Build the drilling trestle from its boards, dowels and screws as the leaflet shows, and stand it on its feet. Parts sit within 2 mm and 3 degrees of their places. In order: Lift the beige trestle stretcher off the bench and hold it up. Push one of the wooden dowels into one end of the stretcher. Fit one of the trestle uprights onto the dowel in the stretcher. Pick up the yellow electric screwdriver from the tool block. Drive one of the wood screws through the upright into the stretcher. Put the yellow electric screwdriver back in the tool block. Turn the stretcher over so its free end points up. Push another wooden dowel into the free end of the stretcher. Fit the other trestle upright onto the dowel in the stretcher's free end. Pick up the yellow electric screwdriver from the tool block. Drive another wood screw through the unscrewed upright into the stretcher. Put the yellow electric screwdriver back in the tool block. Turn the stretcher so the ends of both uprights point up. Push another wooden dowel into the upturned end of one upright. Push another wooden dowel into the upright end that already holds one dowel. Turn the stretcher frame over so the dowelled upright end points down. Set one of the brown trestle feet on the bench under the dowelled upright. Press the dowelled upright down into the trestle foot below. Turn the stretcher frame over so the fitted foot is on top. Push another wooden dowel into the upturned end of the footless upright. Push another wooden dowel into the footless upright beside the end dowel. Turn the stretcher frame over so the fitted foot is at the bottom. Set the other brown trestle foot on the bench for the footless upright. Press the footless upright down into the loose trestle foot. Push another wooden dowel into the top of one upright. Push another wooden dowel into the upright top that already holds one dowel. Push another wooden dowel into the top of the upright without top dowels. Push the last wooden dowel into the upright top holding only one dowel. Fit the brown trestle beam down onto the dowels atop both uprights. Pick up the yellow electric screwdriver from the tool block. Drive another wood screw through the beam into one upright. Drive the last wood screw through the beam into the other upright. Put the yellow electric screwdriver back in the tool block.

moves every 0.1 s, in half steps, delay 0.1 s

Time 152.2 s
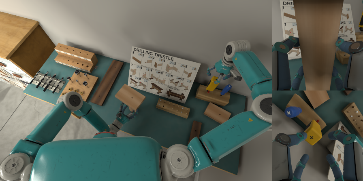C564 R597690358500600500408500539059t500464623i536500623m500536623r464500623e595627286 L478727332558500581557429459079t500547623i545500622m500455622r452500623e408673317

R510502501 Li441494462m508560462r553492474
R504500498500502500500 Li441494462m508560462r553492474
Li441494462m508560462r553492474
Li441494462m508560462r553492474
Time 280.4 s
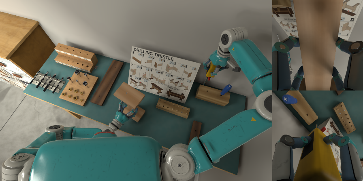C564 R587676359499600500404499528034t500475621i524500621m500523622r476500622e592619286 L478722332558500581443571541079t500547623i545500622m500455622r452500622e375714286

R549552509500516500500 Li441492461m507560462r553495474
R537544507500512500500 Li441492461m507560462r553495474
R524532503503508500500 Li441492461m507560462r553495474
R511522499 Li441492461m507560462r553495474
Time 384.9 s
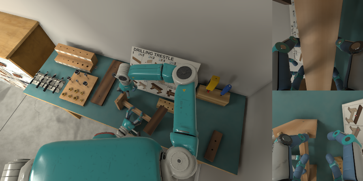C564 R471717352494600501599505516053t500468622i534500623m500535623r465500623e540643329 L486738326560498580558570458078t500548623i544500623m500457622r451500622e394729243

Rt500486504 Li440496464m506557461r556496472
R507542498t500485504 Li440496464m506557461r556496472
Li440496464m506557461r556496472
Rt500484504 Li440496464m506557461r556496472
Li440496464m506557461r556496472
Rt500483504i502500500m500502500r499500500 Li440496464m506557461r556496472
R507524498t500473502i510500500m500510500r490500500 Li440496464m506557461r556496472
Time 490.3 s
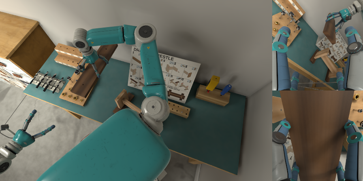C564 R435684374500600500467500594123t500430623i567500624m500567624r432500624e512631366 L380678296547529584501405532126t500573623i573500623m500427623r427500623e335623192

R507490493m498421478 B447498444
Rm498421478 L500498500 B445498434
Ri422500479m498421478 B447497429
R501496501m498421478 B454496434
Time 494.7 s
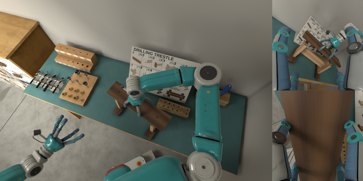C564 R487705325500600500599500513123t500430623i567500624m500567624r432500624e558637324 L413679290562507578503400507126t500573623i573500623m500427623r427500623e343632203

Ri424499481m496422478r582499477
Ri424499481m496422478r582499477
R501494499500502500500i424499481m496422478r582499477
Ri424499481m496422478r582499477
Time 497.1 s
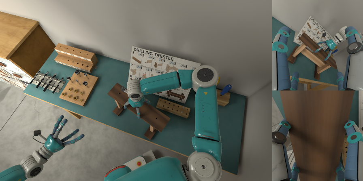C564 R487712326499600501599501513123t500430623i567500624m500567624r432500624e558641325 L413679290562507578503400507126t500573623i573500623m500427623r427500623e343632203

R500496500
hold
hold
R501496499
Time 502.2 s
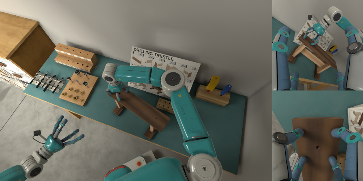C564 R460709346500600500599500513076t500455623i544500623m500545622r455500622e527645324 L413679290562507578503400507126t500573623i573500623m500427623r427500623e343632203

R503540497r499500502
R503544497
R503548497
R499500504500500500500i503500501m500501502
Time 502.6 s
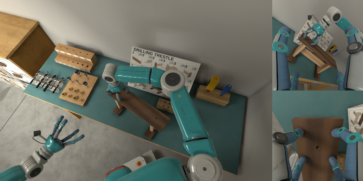C564 R460709347500600500599500513076t500455623i544500623m500545622r455500622e527645324 L413679289562507578503400506126t500573623i573500623m500427623r427500623e343632203

R499500504r499500503
Rm500500501
Ri499500500m500499500r501500500
Rr501500500
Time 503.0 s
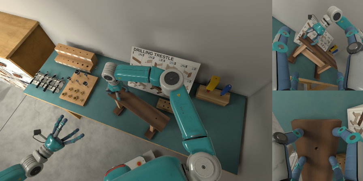C564 R459709347500600500599500513077t500455623i547500624m500545624r455500624e527645324 L413679290562507578503400507126t500573623i573500623m500427623r427500623e343632203

hold
hold
R501500499
R501494499
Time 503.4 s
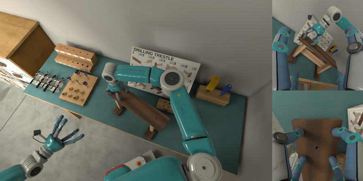C564 R459709347500600500599500513077t500455623i546500624m500545624r455500623e527645324 L413679290562507578503400507126t500573623i573500623m500427623r427500623e343632203

R501488499m500499500
R501482499 L501498499
R519482485
R545488465
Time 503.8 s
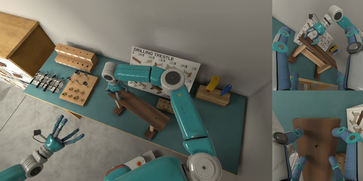C564 R460707347500600500599500513076t500455623i545500624m500545624r455500624e527644324 L413679290562507578503400507126t500573623i573500623m500427623r427500623e343632203

R560492455
R566494452
R570496447
R575496441
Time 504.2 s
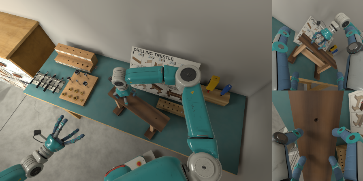C564 R473706337500600501599500513076t500455623i545500624m500545624r455500624e541641326 L413679290562507578503400507126t500573623i573500623m500427623r427500623e343632203

R581496438
R582496437
R582496437
R581496438
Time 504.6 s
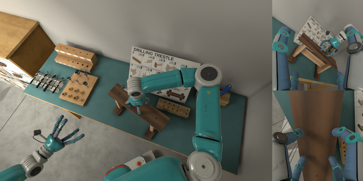C564 R492705322500600501599500513076t500455623i545500624m500545624r455500624e564638323 L413679290562507578503400507126t500573623i573500623m500427623r427500623e343632203

R579498440
R575500441
R564504450e555486475
R549506461
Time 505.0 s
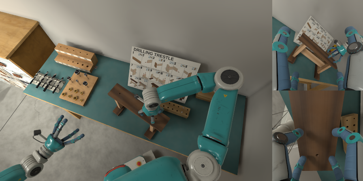C564 R507706311500600501599500513076t500455623i545500624m500545624r455500624e576636319 L413679290562507578503400507126t500573623i573500623m500427623r427500623e343632203

R533504473
R520504483
R511502494
hold
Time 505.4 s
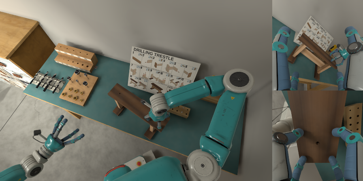C564 R514707306500600501599500513076t500455623i545500624m500545624r455500624e583635315 L413679290562507578503400507126t500573623i573500623m500427623r427500623e343632203

R501498499
hold
hold
R500502497
R500506497
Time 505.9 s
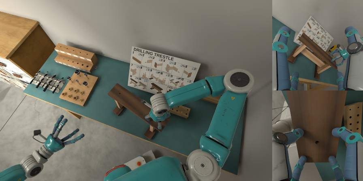C564 R514707306500600500599500513076t500455623i545500624m500545624r455500624e583635315 L413679290562507578503400507126t500573623i573500623m500427623r427500623e343632203

R501506499
R500508500r500500499
R500512500
R500514500
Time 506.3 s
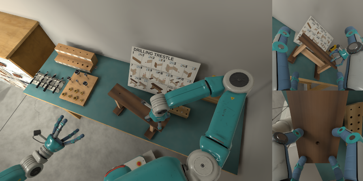C564 R514708306500600500599500513076t500455623i545500623m500545623r455500623e583636315 L413679290562507578503400507126t500573623i573500623m500427623r427500623e343632203

R500518500i499500500
R500520500r501500501
R501522501
R501526501
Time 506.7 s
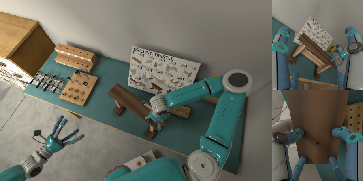C564 R513709306500600501599500513076t500456623i545500623m500545623r455500622e583636315 L413679290562507578503400507126t500573623i573500623m500427623r427500623e343632203

R501530501m500499500
R501532501
R500500503500500500500i498500501r501500502
Rm500499501
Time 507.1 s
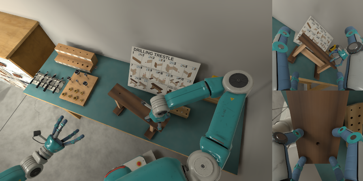C564 R513710306500600501599500513076t500456623i546500622m500545622r455500622e583637315 L413679289562507578503400506126t500573623i573500623m500427623r427500623e343632203

hold
R503500497500500500500i499500500r501500500
Ri499500500
Ri499500500
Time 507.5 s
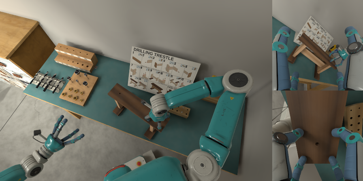C564 R513709306500600500599500513076t500455623i545500623m500545623r456500623e583636315 L413679290562507578503400507126t500573623i573500623m500427623r427500623e343632203

Rt500502500i498500500m500498500r502500500
R503496497t500505500i495500500m500495500r505500500
R503492497
R501482499t500505500i495500500m500495500r505500500
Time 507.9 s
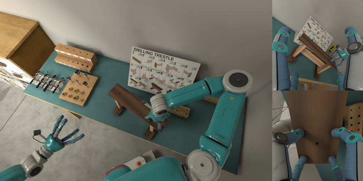C564 R514709306500600500599500513071t500458623i542500623m500542623r458500623e583636315 L413679290562507578503400507126t500573623i573500623m500427623r427500623e343632203

R500470500t500502500i498500500m500498500r502500500
R523468513500490500500t500515496i479500494m500478494r522500494
R557472533500480500500t500502500i498500500m500497500r502500500
R580476546500474500500r500500501
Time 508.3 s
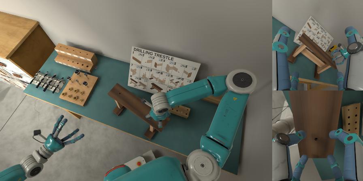C564 R517704308500600501598500518051t500467622i532500621m500531622r468500622e590632310 L413680290562507578502400507126t500573623i573500623m500427623r427500623e343632203

R587482550499470499500i508500502r492500502
R587486552499470499500i504500501
R589486554500468500500
R590486552500468500500
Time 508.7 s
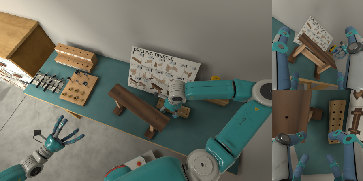C564 R534701318500600500593500536059t500463623i536500623m500536623r464500623e601629299 L413679290562507578503400507126t500573623i573500623m500427623r427500623e343632203

R589486551500468500500
R587484552500468500500
R586484554500468500500
R586486551500470500500
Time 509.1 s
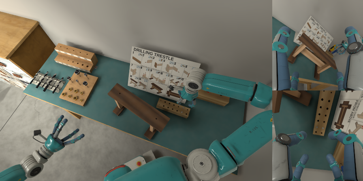C564 R556697331500600500580500559060t500463623i537500623m500536623r463500623e610625285 L413679290562507578503400507126t500573623i573500623m500427623r427500623e343632203

R583488548500470500500
R577488546501472499500
R570488542501476499500
R563488538500478500500
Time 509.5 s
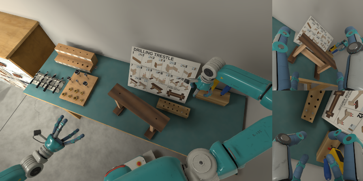C564 R572695341500600500568500573060t500463623i537500623m500536623r463500623e611624282 L413679290562507578503400507126t500573623i573500623m500427623r427500623e343632203

R557490533500478500500
R557490533499478499500
R561490537499478499500
R563488538500478500500
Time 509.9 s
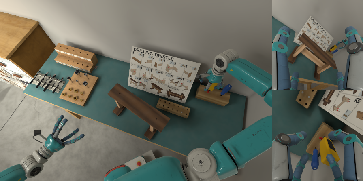C564 R587693350500600499553501585060t500463623i537500623m500536623r463500623e611625284 L413679290562507578503400507126t500573623i573500623m500427623r427500623e343632203

R563488535501478499500
R550492529501482499500
R532494518500490500500
R517494508500494500500
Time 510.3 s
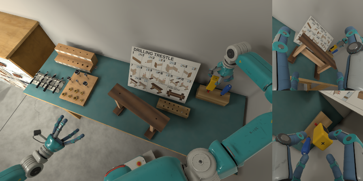C564 R599692357500600500541500591060t500463623i537500623m500536623r463500623e610627287 L413679290562507578503400507126t500573623i573500623m500427623r427500623e343632203

R506496503
hold
hold
R497506503501502501500
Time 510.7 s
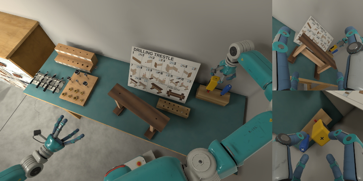C564 R600691358500600500539500592060t500463623i537500623m500536623r463500623e609627287 L413679290562507578503400507126t500573623i573500623m500427623r427500623e343632203

R495516509501504501500
R495530509500506500500
R495540509
R496546504
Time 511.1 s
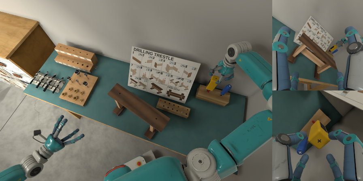C564 R599696360500600500542500591060t500463623i537500623m500536623r463500623e608629290 L413679290562507578503400507126t500573623i573500623m500427623r427500623e343632203

R500546500
R500546497
R501544499
R501544499
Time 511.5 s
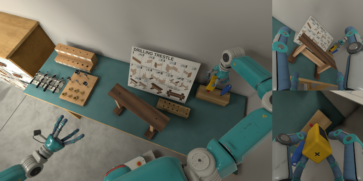C564 R599707360500600500542500591060t500463623i537500623m500536623r463500623e608632292 L413679290562507578503400507126t500573623i573500623m500427623r427500623e343632203

R501540499
R501528499
R500518497
hold
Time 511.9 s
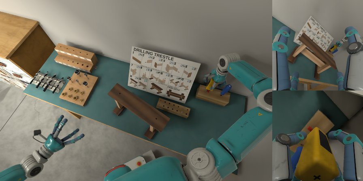C564 R599715360500600500542500591060t500463623i537500623m500536623r463500623e607634293 L413680290562507578503400507126t500573623i573500623m500427623r427500623e343632203

hold
hold
Rt500505500i495500500m500495500r505500500
hold
Rt500505500i495500500m500495500r505500500
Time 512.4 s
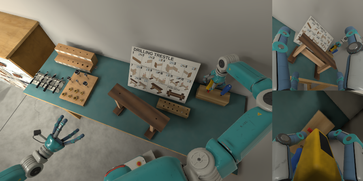C564 R599716360500600500542500591056t500465623i535500623m500535623r465500623e607635293 L413679290562507578503400507126t500573623i573500623m500427623r427500623e343632203

Rt500505500i495500500m500495500r505500500
Rt500505500i495500500m500495500r505500500
Rt500505500i495500500m500495500r505500500
Rt500505500i495500500m500495500r505500500
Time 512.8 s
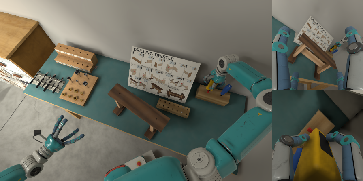C564 R599716360500600500542500591044t500471623i529500623m500529623r471500623e607635293 L413679290562507578503400507126t500573623i573500623m500427623r427500623e343632203

Rt500501500i495500500m500495500r505500500
Ri495500500m500495500r502500500
Rt500502500i499500500m500499500
Rt500520491i476500488m500475487r525500488
Rt500534479i459500469m500458468r543500469
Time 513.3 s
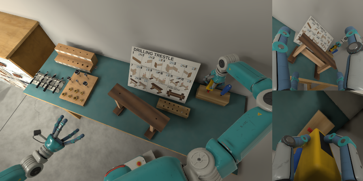C564 R599716360500600500542500591038t500474624i525500623m500525623r474500623e607635293 L413679290562507578503400507126t500573623i573500623m500427623r427500623e343632203

Rt500533479i458500468m500458467r543500468
Rm500459468
Ri460500470m500459469r541500470
hold
R501494501
R500488500
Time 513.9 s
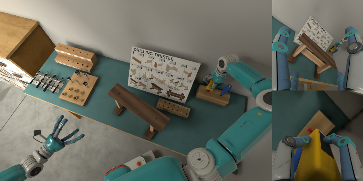C564 R599716360500600500542500591035t500475623i524500622m500524622r475500622e607635294 L413679290562507578503400507126t500573623i573500623m500427623r427500623e343632203

R500478500t500533478i458500467m500458466r543500466
R500464500t500536474i455500461m500455459r546500460
R501454499t500539469i453500454m500453452r548500453
R501446499t500540468i452500451m500452449r549500450
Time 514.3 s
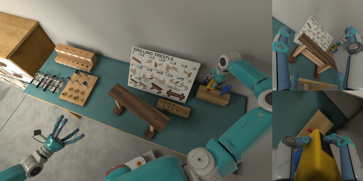C564 R599710360500600500542500591035t500475622i523500622m500524622r475500622e608633292 L413679290562507578503400507126t500573623i573500623m500427623r427500623e343632203

R500444500
R499446499
R500450497
R501456499
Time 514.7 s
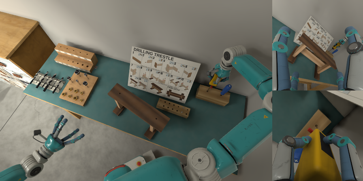C564 R599699360500600500542500591035t500476622i523500622m500523622r475500622e608630290 L413679290562507578503400507126t500573623i573500623m500427623r427500623e343632203

R491470489
R472484474
R457492464
R453494460500502500500
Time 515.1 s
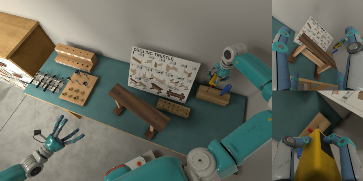C564 R595696357500600500542500591035t500476622i523500622m500523622r475500622e609628288 L413680290562507578503400507126t500573623i573500623m500427623r427500623e343632203

R445496453
R434498445
R423500436
R420502433
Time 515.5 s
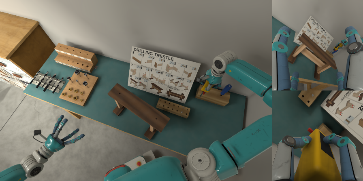C564 R579696344500600500542500591034t500476622i523500622m500523622r475500622e612624282 L413680290562507578503400507126t500573623i573500623m500427623r427500623e343632203

R422504434
R425504437500500500500
R434506445
R445512456
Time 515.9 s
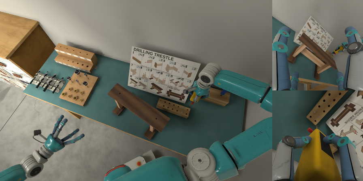C564 R564698332500600500542499591034t500476622i523500622m500523622r475500622e612624281 L413679290562507578503400507126t500573623i573500623m500427623r427500623e343632203

R465514471
R484512485
R495506493
hold
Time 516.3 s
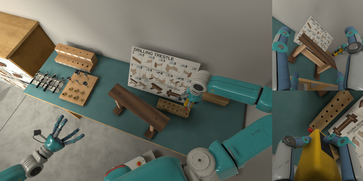C564 R558701327500600500542500591034t500476622i523500622m500523622r475500622e611625283 L413680290562507578503400507126t500573623i573500623m500427623r427500623e343632203

hold
hold
R499500499
R494506500
R492510500
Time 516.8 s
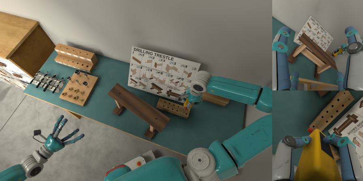C564 R557702327500600500542500591034t500476622i523500622m500523622r475500622e611625284 L413679290562507578503400507126t500573623i573500623m500427623r427500623e343632203

R492510500
R493510499
R499506499
R501504499
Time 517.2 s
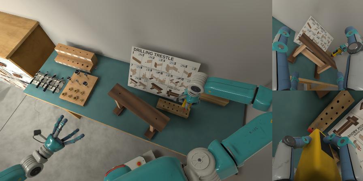C564 R555705328500600500542500591034t500476622i523500622m500523622r475500622e610627286 L413680290562507578503400507126t500573623i573500623m500427623r427500623e343632203

R500504497
R499504499
R499504499
Rm500452451
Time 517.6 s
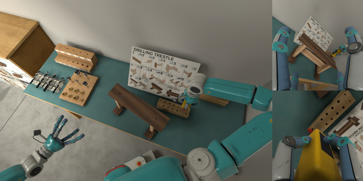C564 R555707328500600500542500591034t500476622i523500622m500523622r475500622e610628287 L413679290562507578503400507126t500573623i573500623m500427623r427500623e343632203

hold
hold
hold
hold
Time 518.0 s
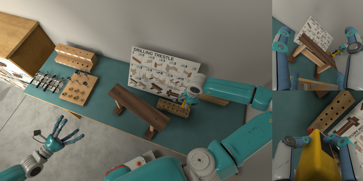C564 R555707328500600500542500591034t500476622i523500622m500523622r475500622e610628287 L413680290562507578503400507126t500573623i573500623m500427623r427500623e343632203

R501502499
hold
R501502499
hold
